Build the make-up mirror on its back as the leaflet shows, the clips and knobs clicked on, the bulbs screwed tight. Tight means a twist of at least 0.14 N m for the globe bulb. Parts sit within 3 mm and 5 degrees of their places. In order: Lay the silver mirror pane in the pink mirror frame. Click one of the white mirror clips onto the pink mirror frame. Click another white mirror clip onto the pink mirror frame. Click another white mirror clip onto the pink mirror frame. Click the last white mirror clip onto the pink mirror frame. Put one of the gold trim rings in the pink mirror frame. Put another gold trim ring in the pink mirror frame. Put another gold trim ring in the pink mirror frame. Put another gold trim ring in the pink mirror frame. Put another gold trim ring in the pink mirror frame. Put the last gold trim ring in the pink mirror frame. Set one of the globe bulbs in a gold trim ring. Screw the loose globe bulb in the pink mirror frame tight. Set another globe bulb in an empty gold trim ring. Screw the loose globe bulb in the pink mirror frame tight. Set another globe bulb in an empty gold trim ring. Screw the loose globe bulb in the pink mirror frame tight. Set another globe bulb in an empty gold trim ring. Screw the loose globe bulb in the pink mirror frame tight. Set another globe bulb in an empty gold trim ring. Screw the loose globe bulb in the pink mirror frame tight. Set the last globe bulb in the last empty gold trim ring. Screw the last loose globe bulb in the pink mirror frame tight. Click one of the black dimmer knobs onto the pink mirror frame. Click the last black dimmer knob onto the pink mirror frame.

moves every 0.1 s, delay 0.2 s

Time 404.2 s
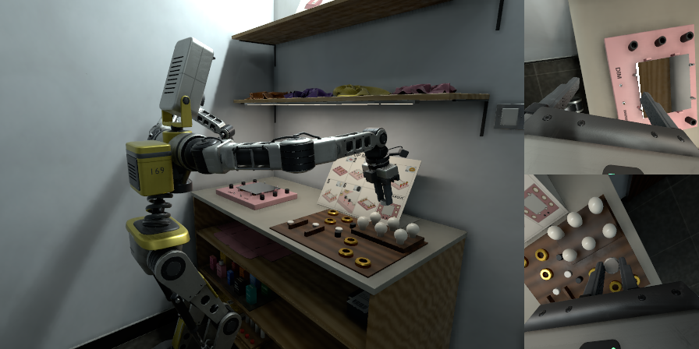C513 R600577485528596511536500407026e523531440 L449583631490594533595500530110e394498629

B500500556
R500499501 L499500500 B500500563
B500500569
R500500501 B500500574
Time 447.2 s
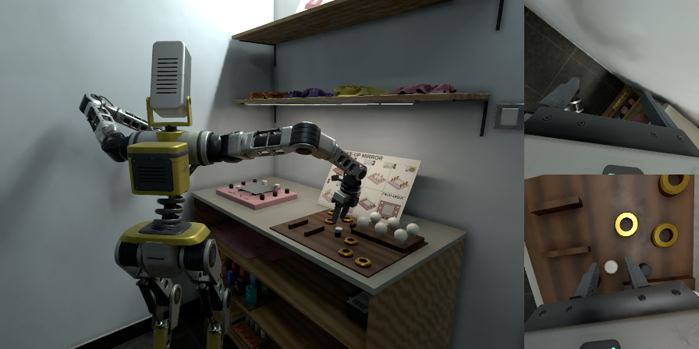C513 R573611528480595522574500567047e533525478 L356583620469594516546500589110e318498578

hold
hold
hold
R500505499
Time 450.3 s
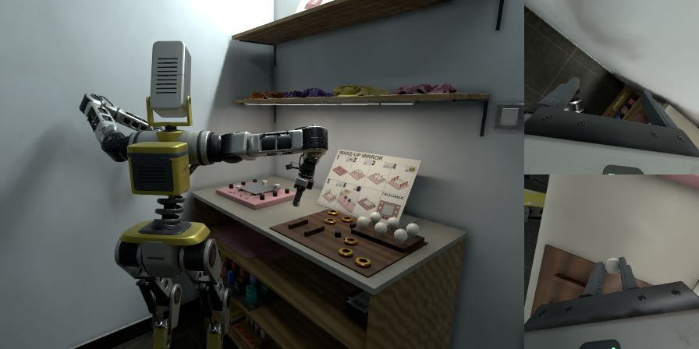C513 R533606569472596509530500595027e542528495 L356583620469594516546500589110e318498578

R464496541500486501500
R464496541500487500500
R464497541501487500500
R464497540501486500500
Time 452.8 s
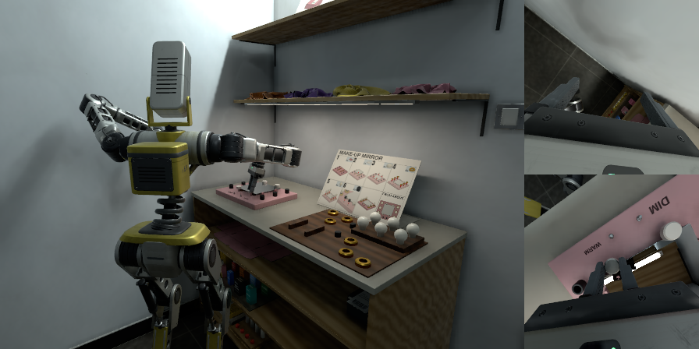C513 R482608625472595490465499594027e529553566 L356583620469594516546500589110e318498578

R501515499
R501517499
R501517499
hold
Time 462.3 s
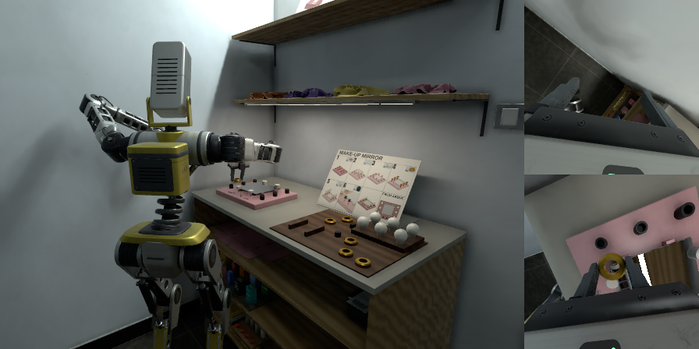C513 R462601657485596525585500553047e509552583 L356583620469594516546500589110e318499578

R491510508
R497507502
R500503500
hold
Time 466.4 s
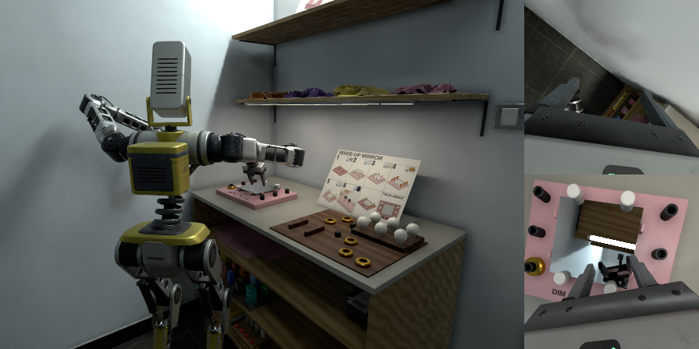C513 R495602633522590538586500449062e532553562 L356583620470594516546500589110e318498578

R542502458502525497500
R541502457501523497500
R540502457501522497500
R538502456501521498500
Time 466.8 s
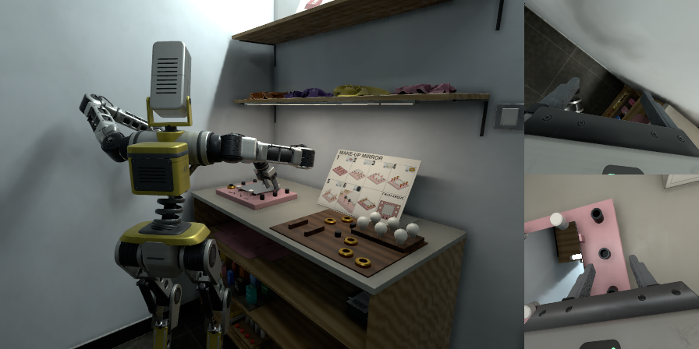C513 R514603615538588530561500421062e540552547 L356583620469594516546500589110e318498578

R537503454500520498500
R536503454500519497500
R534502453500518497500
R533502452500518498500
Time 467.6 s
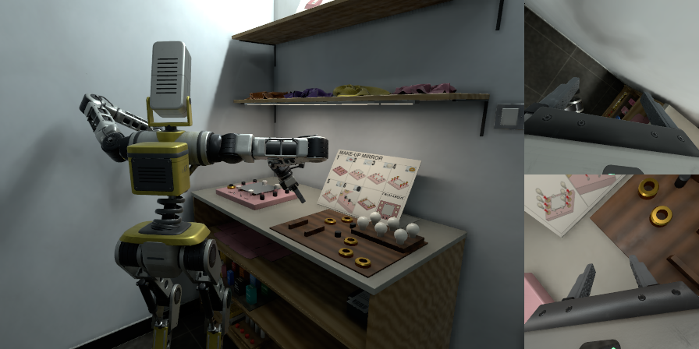C513 R545605574554584504507500400062e547538513 L356583620469594516546500589110e318498578

R524502447499517498500
R521502447499517498500
R519502445499518498500
R517502444499519498500
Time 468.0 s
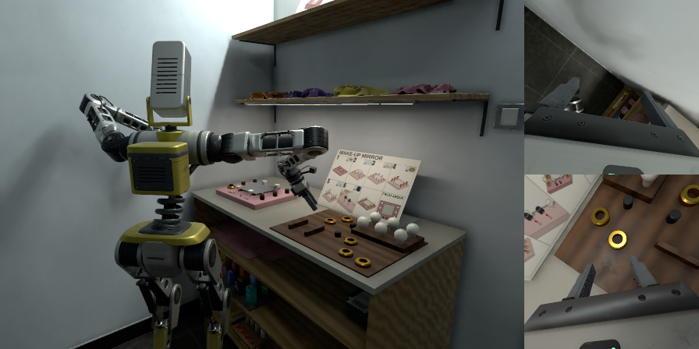C513 R556606552557582489481500402062e543529498 L356583620469594516546500589110e318498578

R515502443499519497500
R513502443498520497500
R510502443498521498500e485489480
R508503442498522498500
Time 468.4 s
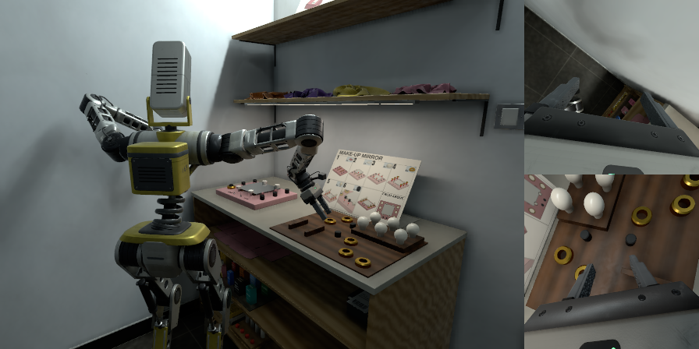C513 R564607527554579472454500411062e537520486 L356583620469594516546500589110e318498578

R506503441498523497500
R504503442497524497500
R502504443497525498500
R501504445497526498500e493500491
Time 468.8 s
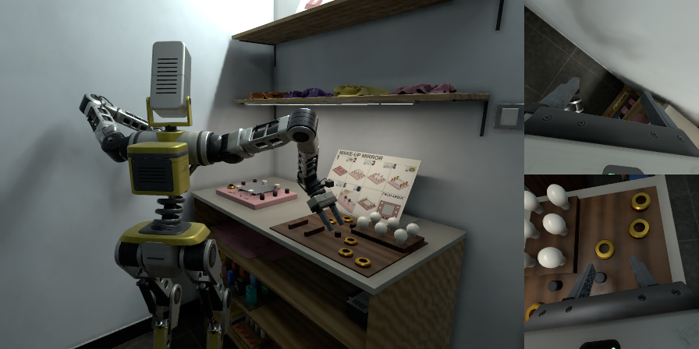C513 R567608502544577453427500431062e531515479 L356583620469594516546500589110e318498578

R500505455497522499500
R500505468498516499500
R500505483499509499500
R500505495
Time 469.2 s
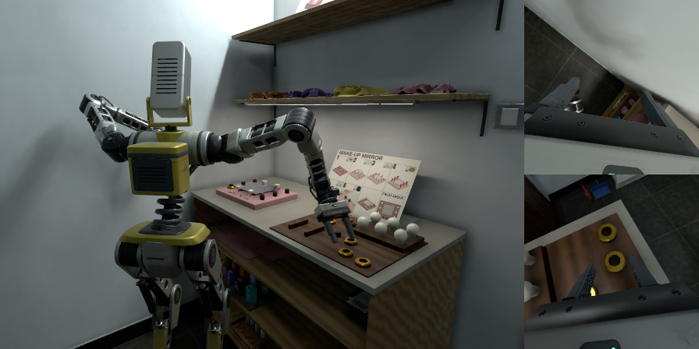C513 R568610480527574438408500460062e528514475 L356583620469594516546500589110e318499578

hold
hold
hold
R502507500
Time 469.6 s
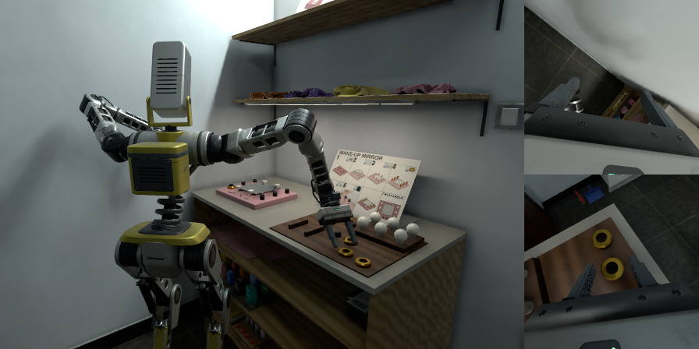C513 R568612477524573436406500465062e529515476 L356583621469594516546500589110e318499578

R503513500500500501495
R502515501
R501513500500500500500
R500509500
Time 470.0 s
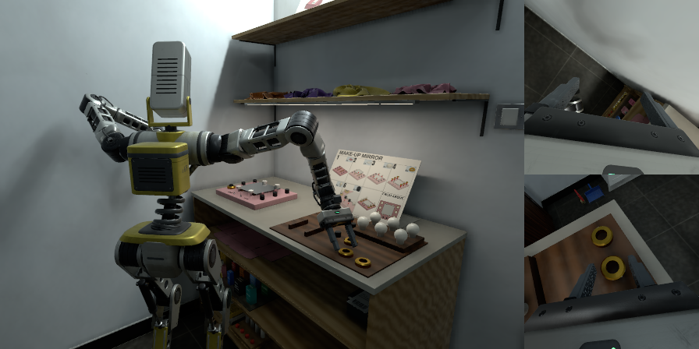C513 R569615477523573436406500465057e530517477 L356583620469594516546500589110e318499578

hold
hold
R500499500500500500460
R500499500500500500460
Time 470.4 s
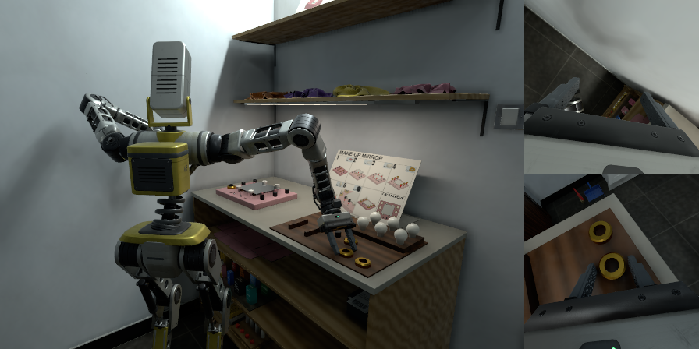C513 R569618478524573436406500465057e532519479 L356583620469594516546500589110e318499578

R500500500500500500460
R500500500500500500490
R500500500500500500490
R500500500500500500490
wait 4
R500495503500499500500
R499490508500496500500
R498487522500491500500
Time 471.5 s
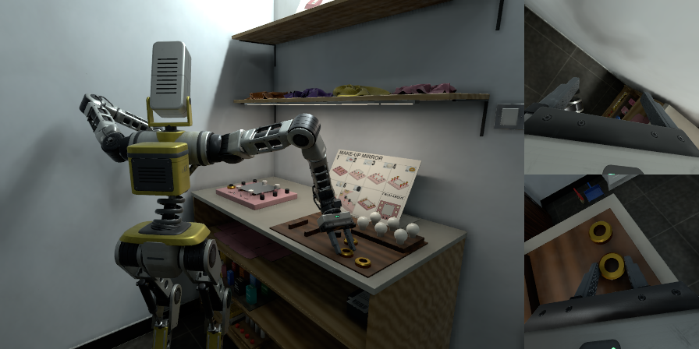C513 R569618478524573436406500465046e532519479 L356583620469594516546500589110e318499578

R497486537500486500500e501499502
R496488548499482500500e505502505
R496490554500479500500
R495492556500479500500
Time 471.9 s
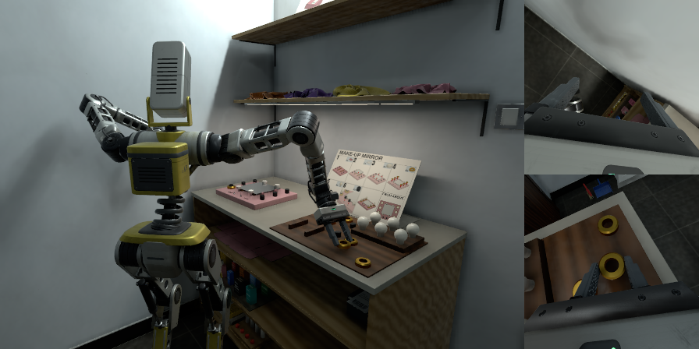C513 R568613487532573440411500454046e531517478 L356583620469594516546500589110e318498578

R494493557500480500500
R493494557500481500500
R492495557500481500500
R490496557500481500500
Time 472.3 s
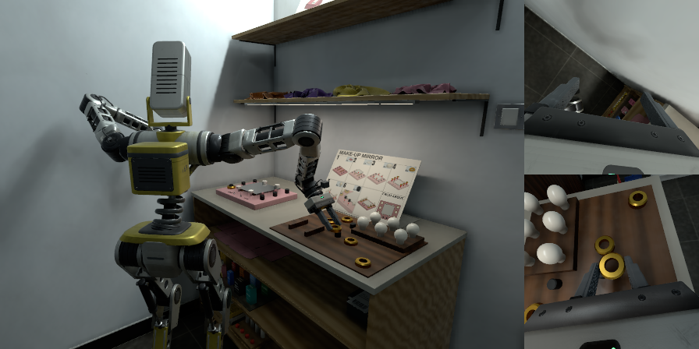C513 R565609511549573452430500429046e536520485 L356583620469594516546500589110e318498578

R489496557500481500500
R488496557500482500500
R487496556500482500500
R485497556501482500500
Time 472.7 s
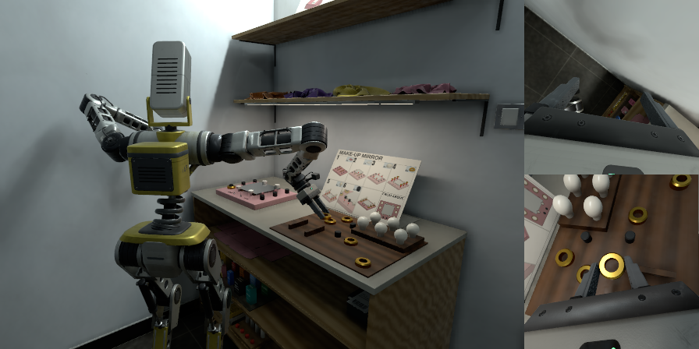C513 R561607536560573467453499412046e542527496 L356583620469594516546500589110e318498578

R483497556501482500500
R482497555500482500500
R481497555500482500500
R479497555500482500500
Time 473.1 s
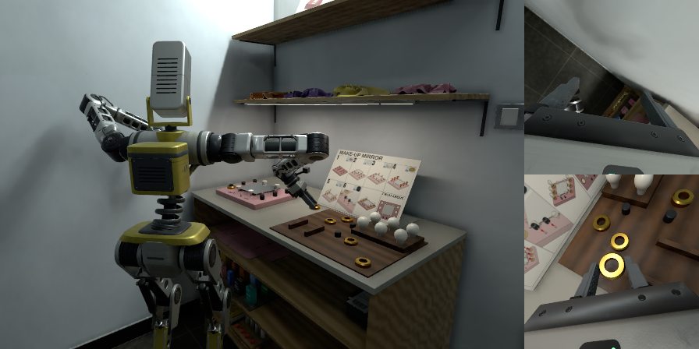C513 R554605560567573485478500402046e546536509 L356583620469594516546500589110e318498578

R479496555500482500500e499516535
R478497554501481500500e496512535
R477497554501480500500
R476497554500480500500
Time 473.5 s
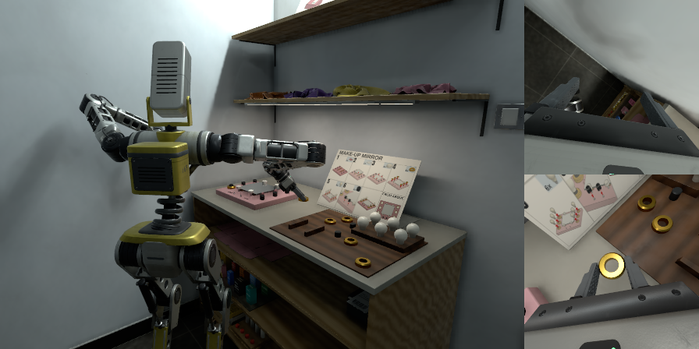C513 R545604584568573503505499400046e546545525 L356583620469594516546500589110e318498578

R475497554500480500500
R474497554501479500500
R474497553501479501500
R474497553500478501500e489501528
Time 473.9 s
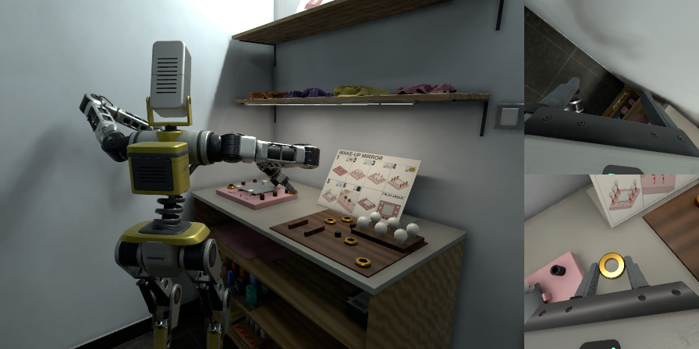C513 R534603608564573523534499406046e543550540 L356583620469594516546500589110e318498579

R473497553500477500500
R473497553501477500500
R472498553501477500500
R471498552500476501500
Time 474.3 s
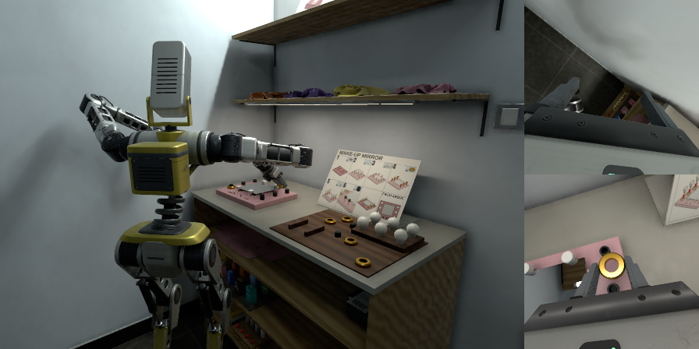C513 R522601631553573542563499422046e538551552 L356583620469594516546500589110e318498578

R471498552500475501500
R471498552501475500500
R470499551501475500500
R469500550500474501500e478496526
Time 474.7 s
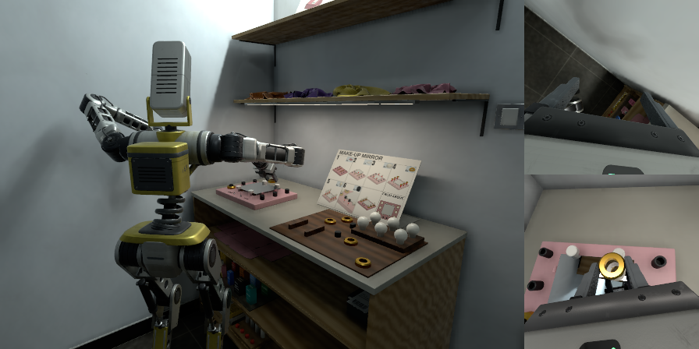C513 R510600654535574558586499449046e531553563 L356583620469594516546500589110e318498578

R470501550500474501500
R471503548500474501500
R472505544501476501500
R478507535501481500500
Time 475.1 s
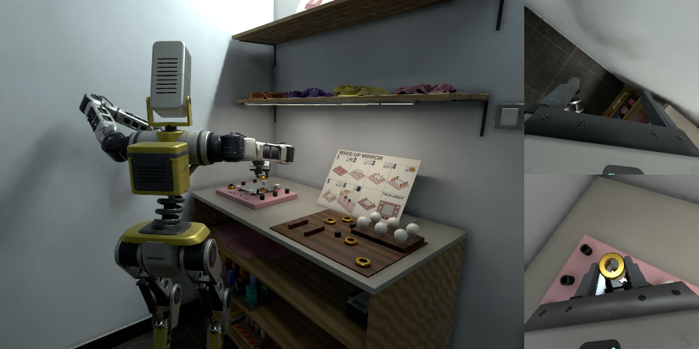C513 R496600676510574567599499485046e521552574 L356583620469594516546500589110e318498578

R486510523501487500500
R494510511
R499508503500498500500
R500504500
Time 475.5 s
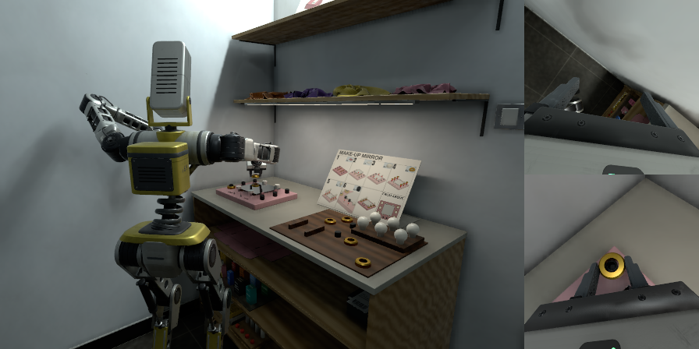C513 R486603691490573567599500514046e506554584 L356583621469594516546500589110e318498578

hold
hold
R500501498
R500502497
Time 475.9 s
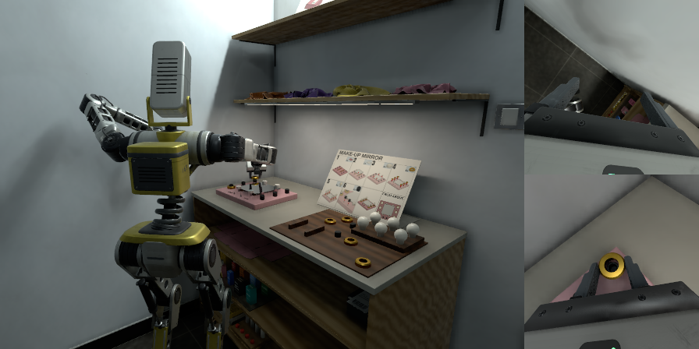C513 R486605692489573567599500516046e504555585 L356583620469594516546500589110e318498578

R501503498
R501504499
R500505500
R500506500
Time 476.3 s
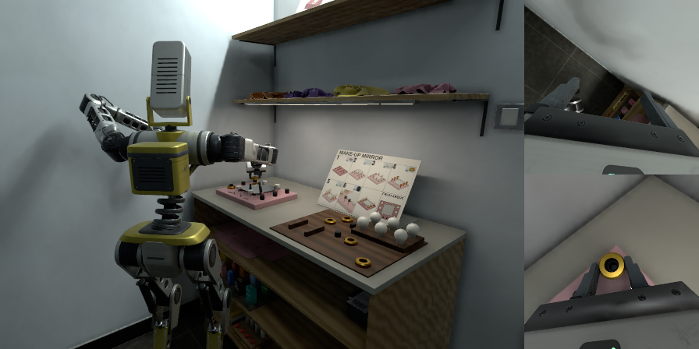C513 R486606691489573567599499516046e505555584 L356583620469594516546500589110e318498578

R500508500
R500511499
R500510499
R500509499
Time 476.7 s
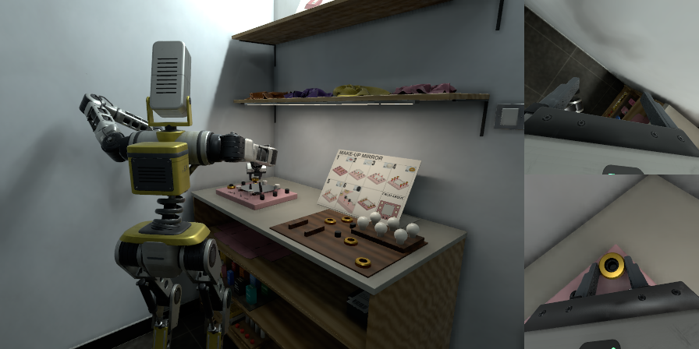C513 R486608691489573568599500516046e504556584 L356583620469594516546500589110e318498578

R500507499
R500504499
R501502499
hold
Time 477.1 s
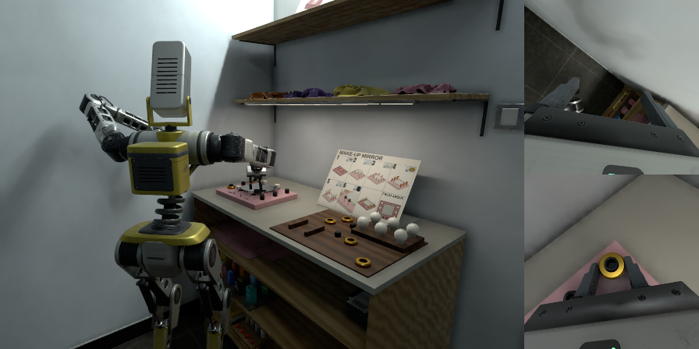C513 R485612691489573568599500516046e502558584 L356583621469594516546500589110e318498578

hold
R501501499499501500513
hold
R500500499500500500500
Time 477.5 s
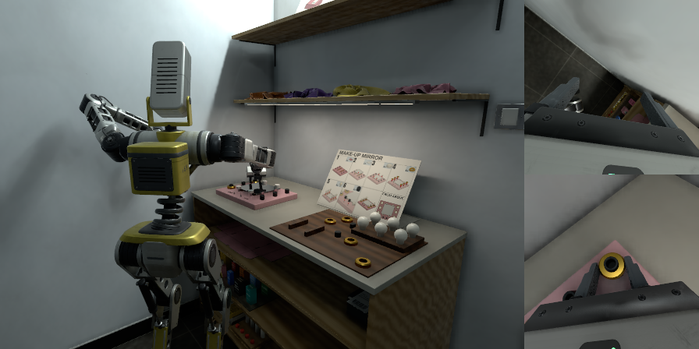C513 R485612691489573568599500516046e502558584 L356583620469594516546500589110e318498578

hold
R500500500
hold
hold
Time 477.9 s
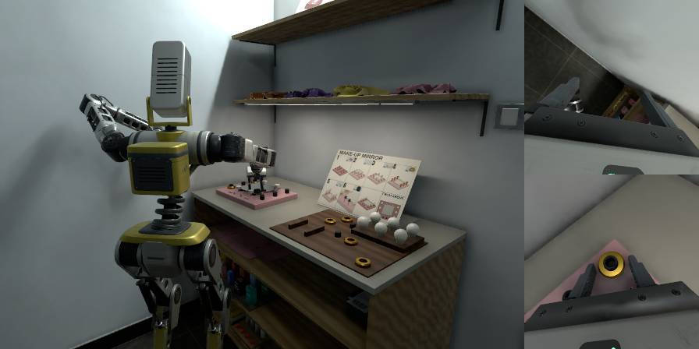C513 R486612691489573567599500516059e503558584 L356583620469594516546500589110e318498578

hold
R500494500
R501487498
R506478490498500500500
R512472480497500500500
R519474468495500499500
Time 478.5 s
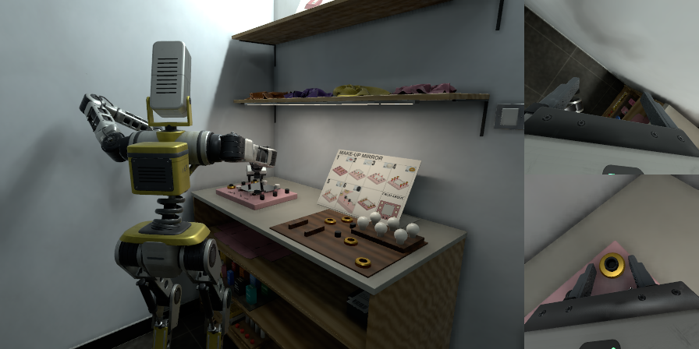C513 R486610691489573567599500516059e504557584 L356583621469594516546500589110e318498578

R524481459494500499500
R526488454493500499500
R527493453493500499504
R527496452492500499500
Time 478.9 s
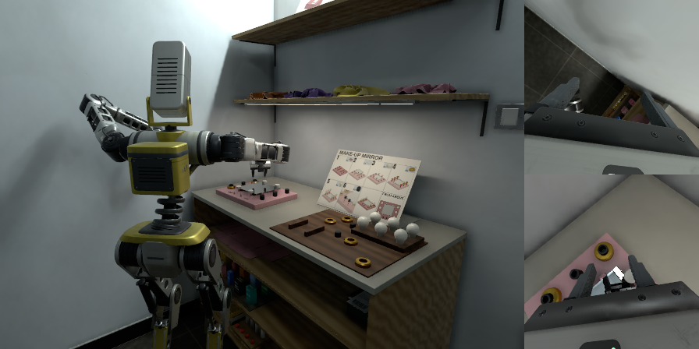C513 R493599678490578562599500515059e520551575 L356583620469594516546500589110e318498578

R528499451492499500500
R528501451492499500500
R528503451492500499500
R527504452492500499500
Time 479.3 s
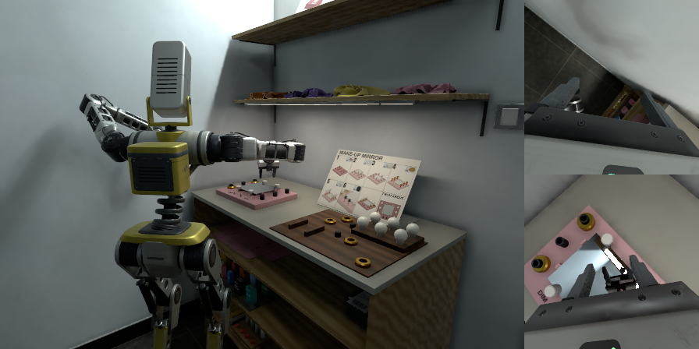C513 R505597658492584554599500516063e534547560 L356583620469594516546500589110e318498578

R527505452492500499500
R527506452492500499500
R527506452493500499500
R528506452493500499500
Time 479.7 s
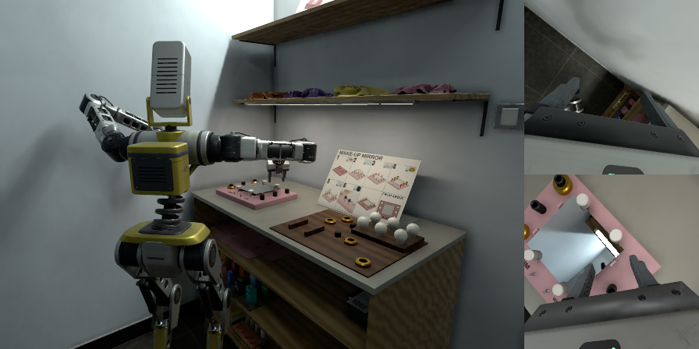C513 R517598637493589545599500515063e542545544 L356583620469594516546500589110e318498578

R528507452492500499500
R527507452492499499500
R527507453493499499500
R527507452493500499500
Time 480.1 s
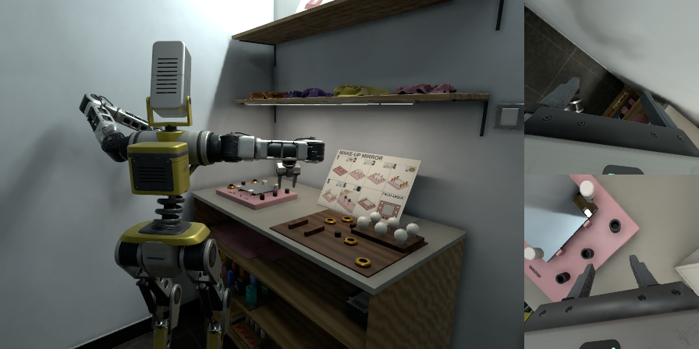C513 R530601616495594535599500515063e546541527 L356583620469594516546500589110e318498578

R527507452492500499500
R527507452492500499500
R527507453493500500500e495492470
R527507453493500499500e494495471
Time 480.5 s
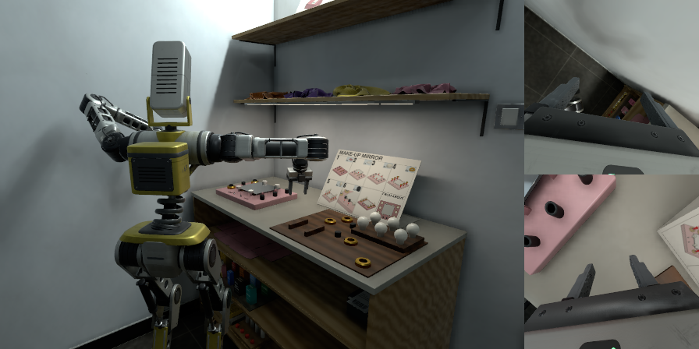C513 R542604595496597525599500516063e546537511 L356583620469594516546500589110e318498578

R527507453493500499500
R527508452492500499500
R527508452492501499500
R527507454493500499500
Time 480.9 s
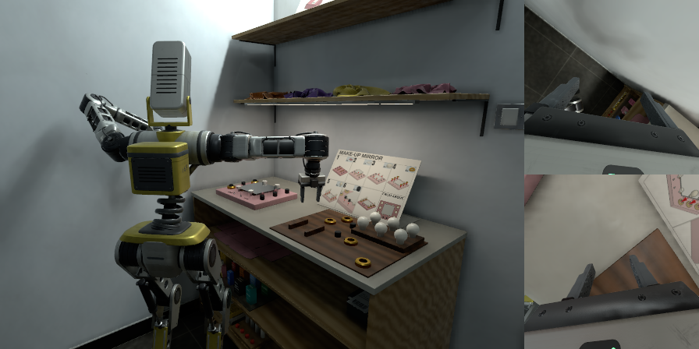C513 R554607575498599515599500516063e544534498 L356583621469594516546500589110e318498578

R526508456493500499500
R521508464494500499500
R515507474496500499500
R507506486
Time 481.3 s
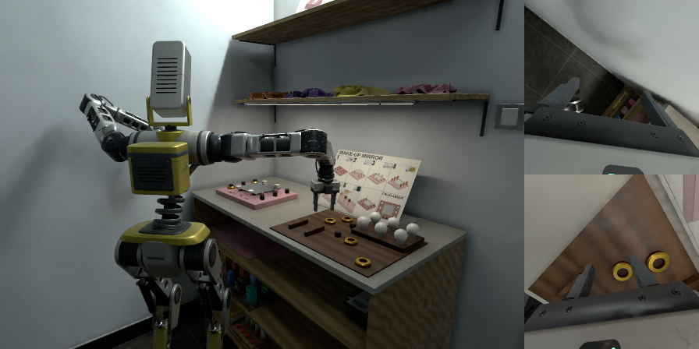C513 R566611554499600504599501516063e541530490 L356583620469594516546500589110e318498579

R502506495
hold
hold
R500500501
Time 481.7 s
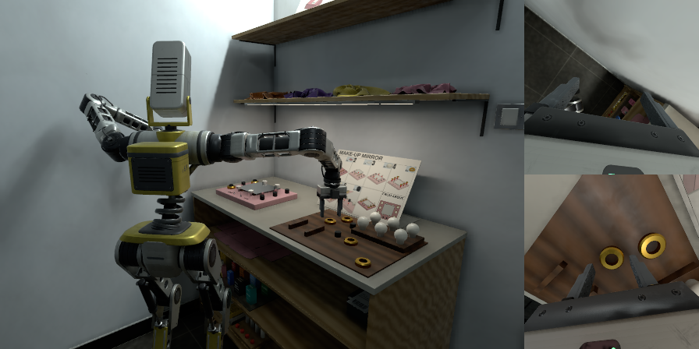C513 R570613547500600500599500516063e540529489 L356583620469594516546500589110e318498578

hold
R500501500500500500495
R500506500
R500511501
R500513501
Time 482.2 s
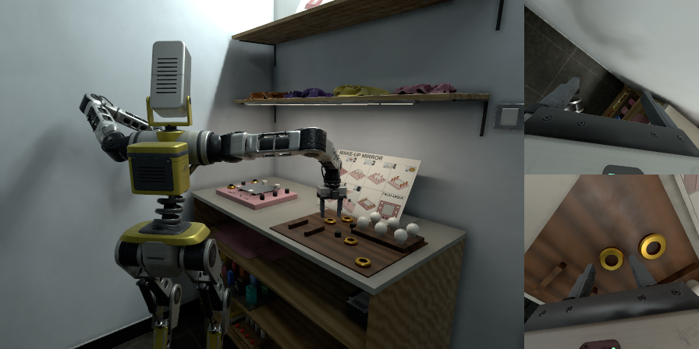C513 R570614547500600500599500516058e540529489 L356583620469594516546500589110e318498578

R500512501
R500508500
hold
hold
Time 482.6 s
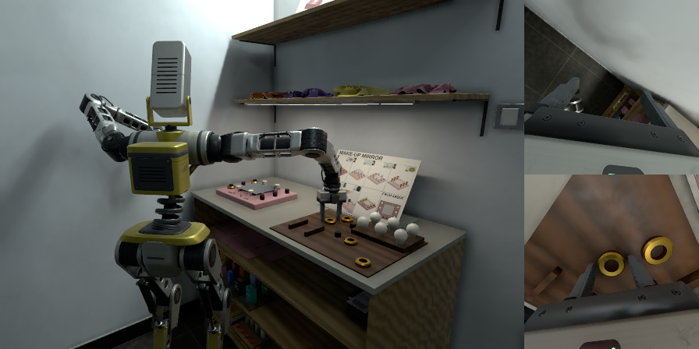C513 R570619548500600500599500516058e541530491 L356583620469594516546500589110e318498578

R500500500500500500460
R500500500500500500460
R500500500500500500460
R500500500500500500490
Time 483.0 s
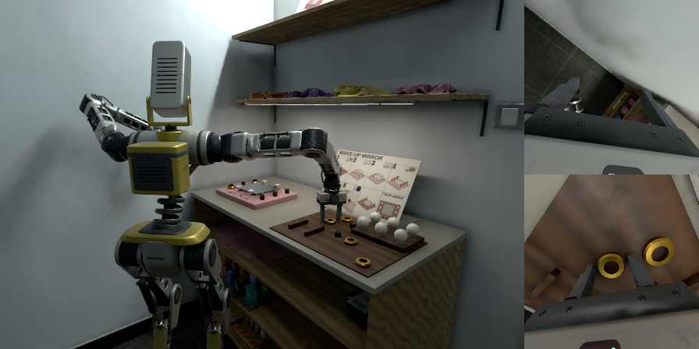C513 R570620548500600500599500516046e541530491 L356583620469594516546500589110e318498578

R500500500500500500490
R500500500500500500490
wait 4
R498496503
R496492509500499500500e500504499
R492490521500498500500
R487490533500496500500
R482490542500494500500
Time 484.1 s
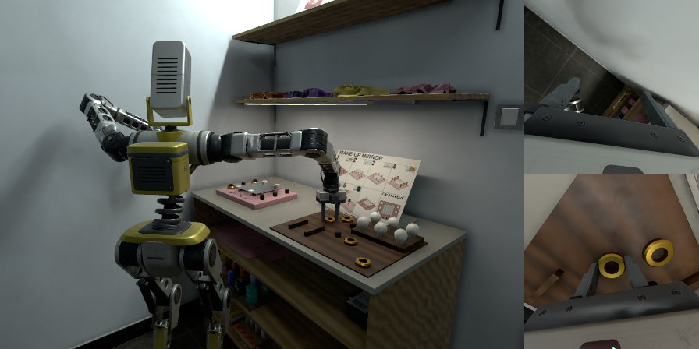C513 R569618549500600500599500516046e541530491 L356583620469594516546500589110e318498578

R480490547500494500500
R479491549500494500500
R479492549500494500500
R480492549500494500500
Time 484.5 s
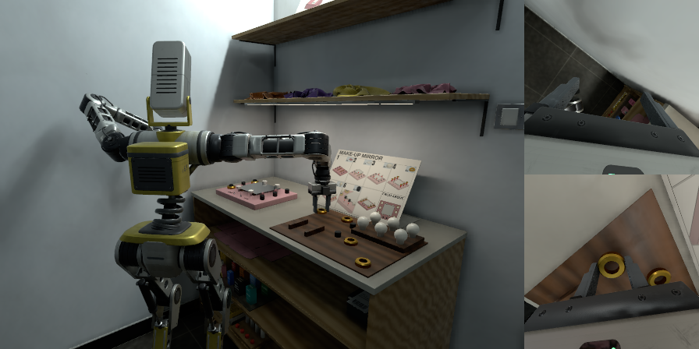C513 R562614566500600500597500524046e545534501 L356583620469594516546500589110e318498578

R479492549500494500500
R479493549501494500500
R480493550501494500500
R480493550500494500500
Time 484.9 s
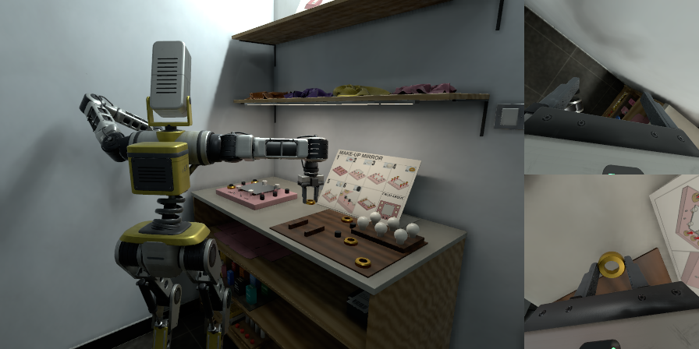C513 R552610587500600499595501532046e547539518 L356583620469594516546500589110e318498578

R479493549500493499500e491507549
R479494549500493499500e488502546
R479494549501494500500e484504549
R480495548501494500500e481504546
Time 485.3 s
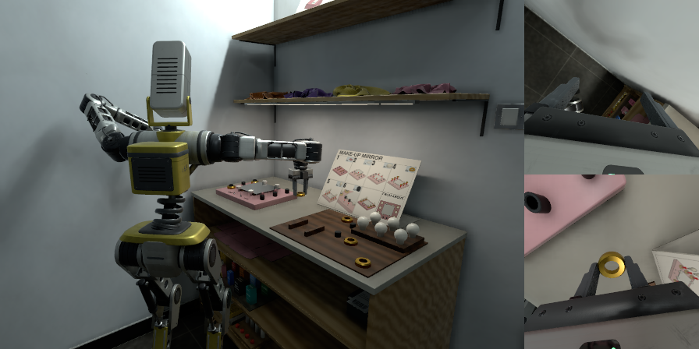C513 R543607609500600500591500541046e544544538 L356583621469594516546500589110e318498579

R481496545500494500500
R485498537500495500500
R488500527501497500500
R494504514
